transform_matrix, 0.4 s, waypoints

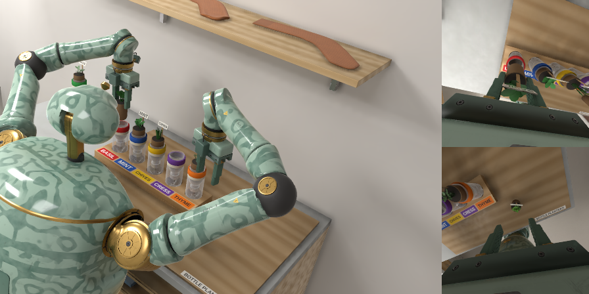R 403 -192 248, 0 0 -100, -23 -97 0, 55. L 525 279 231, 0 0 -100, 4 -100 0, 42. Base. Camera -401 -712 929, 73 45 -52, 59 -79 15
right matrix: 0.973 -0.231 -0.002 0.403 -0.231 -0.973 0.003 -0.192 -0.003 -0.002 -1.000 0.248; gripper: 0.055
left matrix: 0.999 0.040 -0.003 0.525 0.040 -0.999 0.001 0.279 -0.003 -0.001 -1.000 0.231; gripper: 0.042
base: 0.000 0.000 0.000

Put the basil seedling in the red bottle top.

right matrix: 0.973 -0.231 -0.002 0.402 -0.231 -0.973 0.002 -0.192 -0.003 -0.002 -1.000 0.248
left matrix: 0.999 0.041 0.005 0.526 0.041 -0.999 0.001 0.279 0.005 0.000 -1.000 0.186; gripper: 0.040
base: 0.000 0.000 -0.001
